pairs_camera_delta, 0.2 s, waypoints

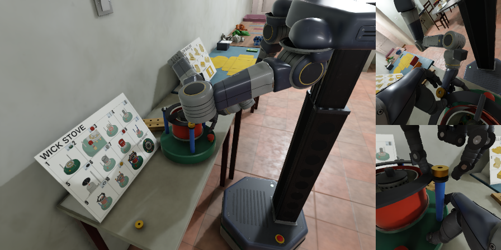R 80 3 1051, -48 85 23, -60 -50 62, 76, tips 16 2 124, 23 92 126, 6 93 125, -10 41 66, -21 39 59. L 74 -113 976, 5 80 59, -80 39 -46, 37, tips 17 -21 124, 23 -72 126, 6 -74 125, -10 -41 62, -22 -39 56. Base. Camera 700, -4 -80 -59

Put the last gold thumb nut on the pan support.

R: position x=+0 y=+6 z=+5 rotation rx=+1.2 ry=+0.0 rz=-0.2 grip=-1 thumb thumb_x=-11 thumb_y=+1 thumb_z=-1 index index_x=+0 index_y=+0 index_z=+0 middle middle_x=-1 middle_y=+0 middle_z=+1 ring ring_x=+0 ring_y=+0 ring_z=-1 little little_x=+0 little_y=+0 little_z=+0 | L: position x=-1 y=+0 z=+0 rotation rx=-0.1 ry=-0.1 rz=+0.0 grip=-1 thumb thumb_x=-1 thumb_y=-1 thumb_z=+0 index index_x=+0 index_y=-1 index_z=+0 middle middle_x=+0 middle_y=+1 middle_z=+0 ring ring_x=+0 ring_y=+0 ring_z=+2 little little_x=+0 little_y=+0 little_z=+2 | base forward=+0 left=+0 turn_left=+0.0
